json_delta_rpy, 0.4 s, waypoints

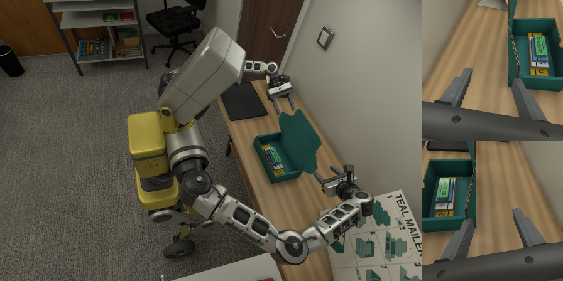R 574 -212 151, 16 82 -55, 96 0 29, 60. L 571 123 151, 17 -81 -56, -96 0 -28, 61. Base. Camera -23 -491 919, 21 55 -81, 96 -27 7

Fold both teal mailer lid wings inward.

{"right": {"position": {"x": -33.6, "y": 31.2, "z": -6.8}, "rotation": {"roll": 0.1, "pitch": 12.7, "yaw": 0.1}}, "left": {"position": {"x": -33.3, "y": -32.2, "z": -6.8}, "rotation": {"roll": -0.5, "pitch": 12.7, "yaw": -0.2}}}
